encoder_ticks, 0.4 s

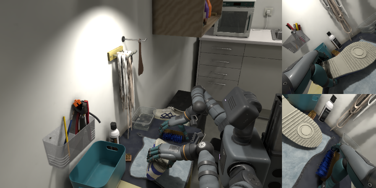R joints 120 52 -79 139 -93 99 -90, 345 -127 22, 7 -1 -100, 99 -8 7, 96, tips 15 -25 116, 21 118 117, 4 119 118, -13 119 114, -28 114 95. L joints 119 60 -77 142 68 -84 75, 392 114 74, 43 -8 -90, -89 16 -43, 67, tips 15 -6 125, 21 -87 125, 4 -87 125, -12 -88 122, -27 -92 108. Torso joints 350. Camera 317 808 766, 18 -87 -46, -98 -19 -3
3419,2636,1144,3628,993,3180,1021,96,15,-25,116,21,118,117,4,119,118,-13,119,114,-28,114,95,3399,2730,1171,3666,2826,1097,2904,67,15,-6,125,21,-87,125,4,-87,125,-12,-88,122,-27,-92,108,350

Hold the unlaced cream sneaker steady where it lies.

3419,2636,1144,3628,992,3179,1021,96,15,-25,115,21,118,116,4,119,117,-13,119,114,-29,116,93,3398,2731,1170,3666,2826,1097,2905,51,14,-10,125,21,-84,125,4,-85,125,-13,-85,122,-27,-82,109,350
